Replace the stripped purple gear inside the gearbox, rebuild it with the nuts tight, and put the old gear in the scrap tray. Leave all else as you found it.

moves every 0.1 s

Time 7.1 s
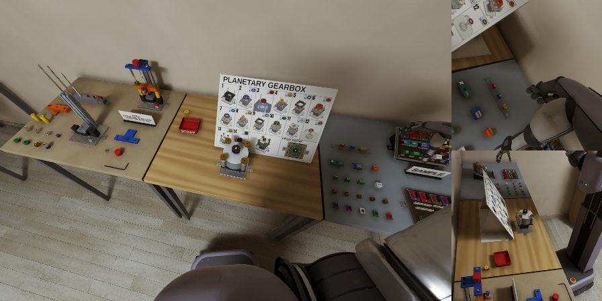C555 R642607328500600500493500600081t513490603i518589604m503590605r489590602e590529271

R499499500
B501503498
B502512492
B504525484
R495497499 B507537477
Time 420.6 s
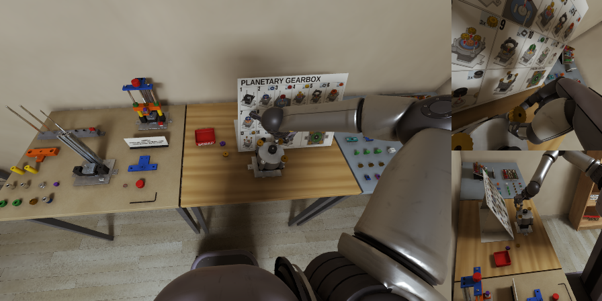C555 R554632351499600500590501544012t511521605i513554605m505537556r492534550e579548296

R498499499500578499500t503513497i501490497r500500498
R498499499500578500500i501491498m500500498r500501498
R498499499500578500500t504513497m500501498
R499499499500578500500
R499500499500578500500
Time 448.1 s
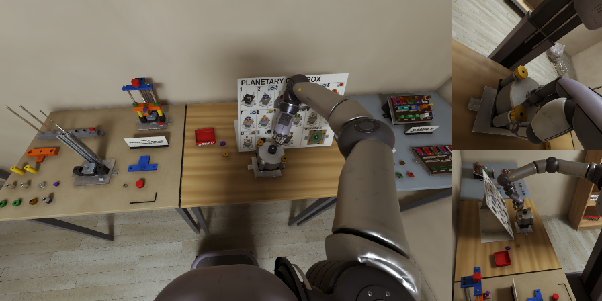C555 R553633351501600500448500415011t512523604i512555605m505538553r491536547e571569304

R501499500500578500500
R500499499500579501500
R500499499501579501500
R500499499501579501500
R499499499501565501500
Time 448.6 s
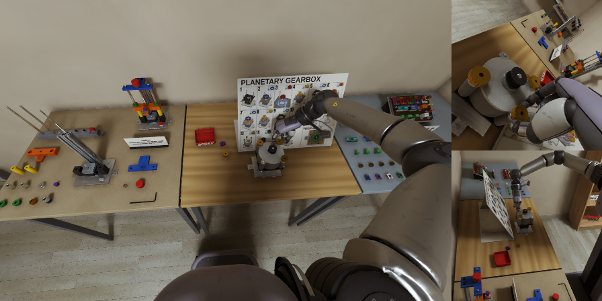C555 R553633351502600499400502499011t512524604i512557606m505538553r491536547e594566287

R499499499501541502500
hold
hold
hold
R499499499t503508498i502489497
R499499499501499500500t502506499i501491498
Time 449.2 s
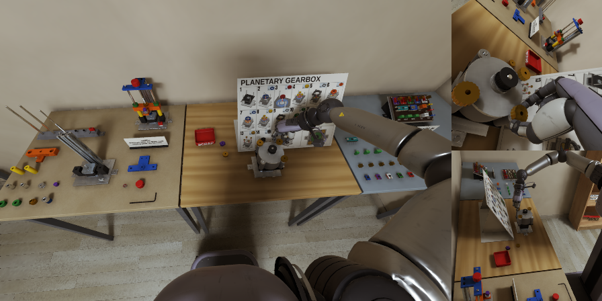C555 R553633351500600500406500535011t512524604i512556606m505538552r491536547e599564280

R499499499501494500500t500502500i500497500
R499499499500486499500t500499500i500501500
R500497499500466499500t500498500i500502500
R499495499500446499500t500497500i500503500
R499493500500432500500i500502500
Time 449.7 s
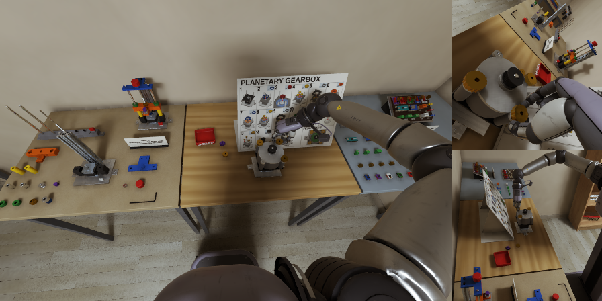C555 R553633351501600500400501503015t512521604i512560606m505538552r491536547e595565286

R498493500500426501500
R498494499500424501500
R498496498499424500500
R498498498499424500500m500499504r500499503
R499498499499424499500t500499500m500500505r500499504
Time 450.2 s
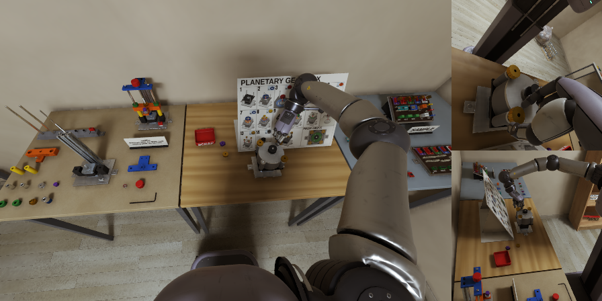C555 R553631351500600501441501419017t512520604i512561606m505538553r491536547e573568303

R499498499499424499500m500500505r501499504
R499498499500423499500m500500503r501499505
R499498499500423499500m500500502r500499505e492478502
R500498499500424499500m500500502r500499504
R500499499500424499500
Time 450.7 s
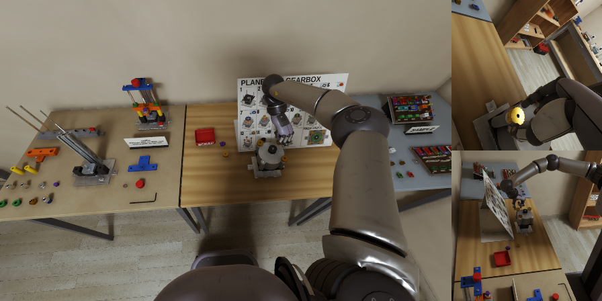C555 R553631351500600501555500416017t512519604i512561606m505537558r491534554e566562306

R500499499499424500500m500500502
R499499499499424500500
R498498499500424500500m500500502
R498498499500424500500
R498499498500424500500
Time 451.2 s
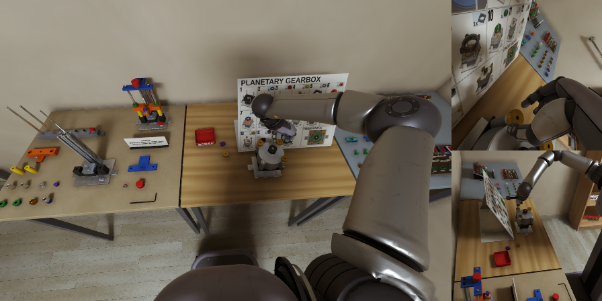C555 R554631351500600500599500510017t512519604i512561606m506537561r492533555e576552299

R498501498500424500500m500500501
R497503498500424499500
R497505498500424499500
R497506498500428499500m500499501
R498504498501448500500e528510471
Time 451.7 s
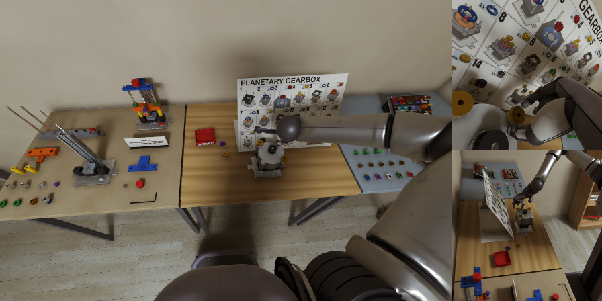C555 R553633351500600499537501593018t512519604i512561606m506537562r492533555e592550285

R498501499501471500500
hold
hold
hold
hold
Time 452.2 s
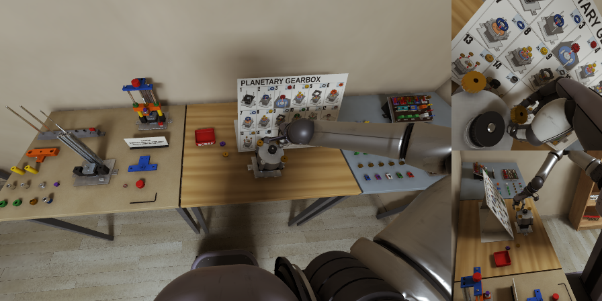C555 R553633351500600500512500599017t512519604i512561606m506536563r492533555e596552281

Rt500505500i500493499
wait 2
Rt501506499i501492498
Rt502521493i504478492m500500498r500501498
Rt505534484i507466483m500500497r500500497
R499499499500512500500t505535483i507466482
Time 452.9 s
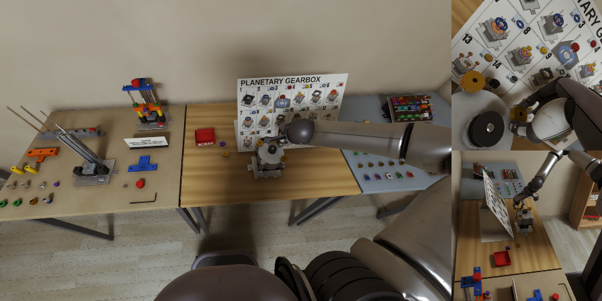C555 R553633351500600500513500599009t513523604i513555605m506536561r492534554e596552281

R499499499500534500500t504533484i506467483m500500497r500500498
R500499500500554500500t504530486i506470485m500500497r500500498
R500499500500566500500t503527489i505473488r500500498
R500499500501570499500t503523492i504477491m500500497r500500498
R499500500501571499500t502519494i503482494r500500498e458508536
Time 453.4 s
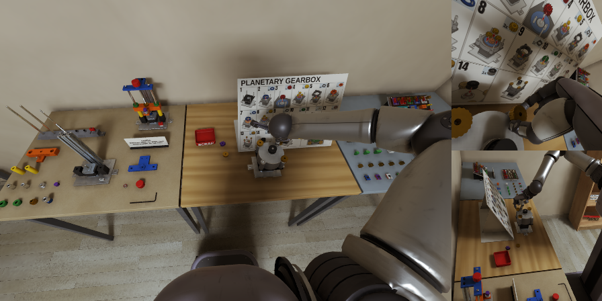C555 R554633351499600499566501575009t512523604i513554605m506536557r492534551e585550292

R499500500500571499500t502516495i502486495m500500497r500501498
R499500499500571500500t503513496i502490497r500501498
R499500499500571500500t504510497i501493498m500500498
R499499499500571500500t505511498m500501499r500501499
R499499499500571500500t505517495i502488496r500501499
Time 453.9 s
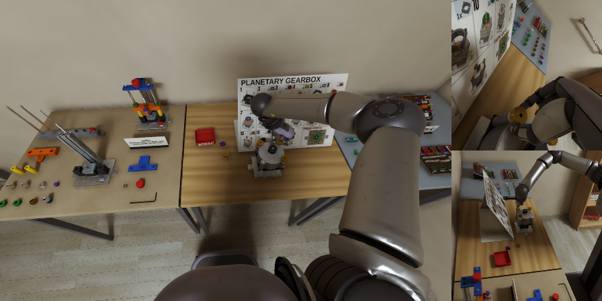C555 R554633351500600500596500473011t511521604i513554605m506537554r492535548e571556303

R499499500500572500500t505523493i503482494m500501499
R499500500500572500500t505524492i503480493r500501499
R499500500500572500500t506524492i504479492
R500500500500571500500t506522493i504479492
R501499500500571501500t506520494i503481493
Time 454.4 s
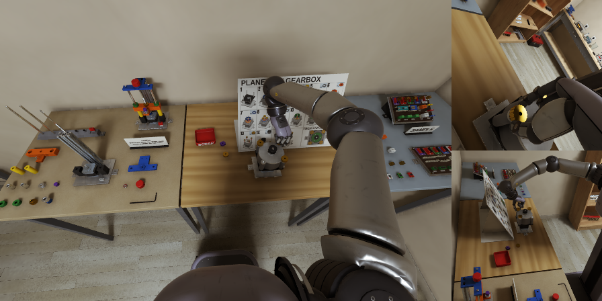C555 R553633351500600500526500404010t510523604i518554606m506538553r492536547e564566307

R502500500500571501500
R502500500500572500500i499481492
R502500500500572500500t507518494i500483493
R502499500501572500500t507517495i501485495
R501499500501568501500t506516496i502486496
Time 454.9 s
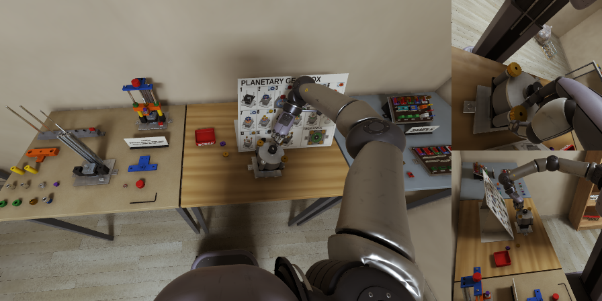C555 R553633351501600500440500420010t512523604i513554605m506538553r492536547e577568301

R501499499500559501500t505517495i502484495
R501499499500551501500t505518494i503483494
R501499499500546501500t505516495i503483495
R500499499501544500500t505515495i503484495
R500499498501543500500
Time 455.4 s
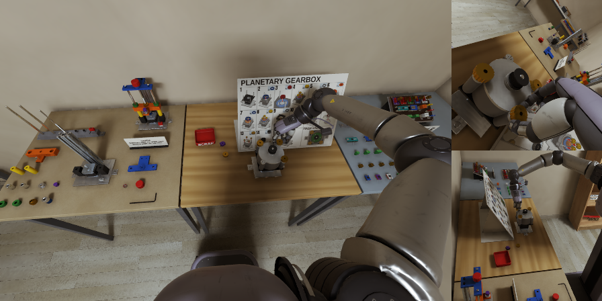C555 R553633351500600499401500487010t513523604i513555605m506538553r492536547e592565288

R500499498501543500500
R500499499501543501500
R500499499502536501500t506517495i501482494
R500499499502523501500t507518494i502481493
Rt508519494
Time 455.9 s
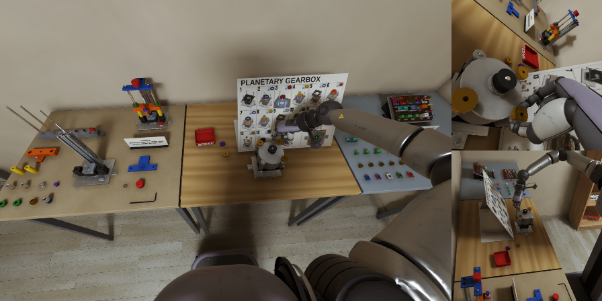C555 R553633351500600500410500544010t511523604i512555605m506538553r492536547e599562279

Rt508518494i503482494
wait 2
Rt506514496i501486496
Rt502505499i500495499
Rt500499500i500501500
Rt500498500i500502500
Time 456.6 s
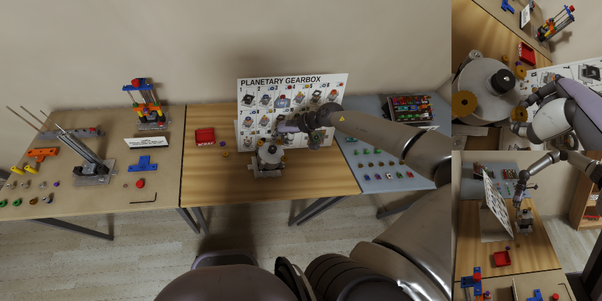C555 R553633351500600500412499547011t510523604i513556606m506538553r492536547e600562279

Rt501496500i501503500
Rt501496500i501503500
Rt501495500i500505499m500499504r500499504
Rt501496500m500498506r500497505
Ri499502500m500498506r500498506
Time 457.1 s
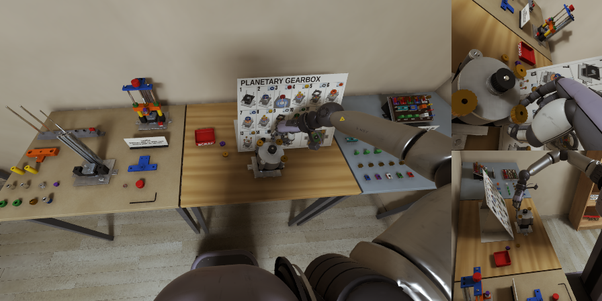C555 R553633351500600500412500547019t511517604i514562605m506536556r492535550e600562278

Rm499500505r500499505
Rm499501504r500500504
hold
R499497500
R499487499500496500500m500500501
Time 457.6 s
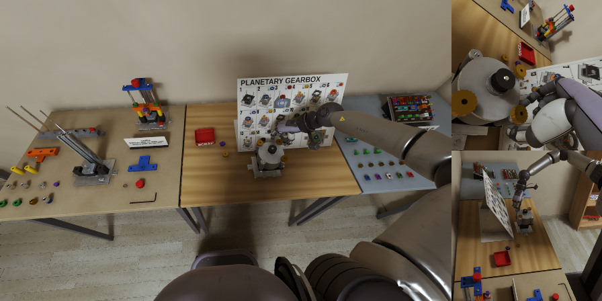C555 R553633351500600500412500547021t512516604i513562606m505536562r492534555e600562278

R498476500500489499500
R491471500500471499500
R483473501499453499500
R473483502499439500500
R465493503499433501500
